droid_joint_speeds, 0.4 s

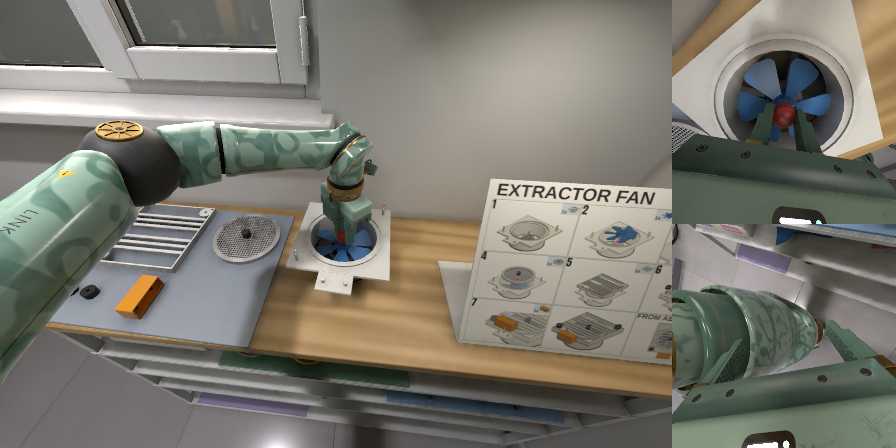R joints -46 17 6 120 -143 63 -70, 140 -221 609, 20 52 -83, 61 -73 -31, 110. L joints 105 11 -104 71 -111 93 -15, 577 42 872, 1 -1 -100, -72 -69 0, 28. Torso joints 247. Base. Head 7 44. Camera 186 10 1285, 71 9 -70, 13 -99 0

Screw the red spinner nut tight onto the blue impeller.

[0.00, 0.00, 0.00, 0.00, 0.00, 0.00, 0.00, 0.00, 0.09, -0.02, -0.15, 0.02, 0.18, -0.13, -1.99, 0.99, 0.000, 0.000, 0.000, 0.000, 0.00, 0.00]
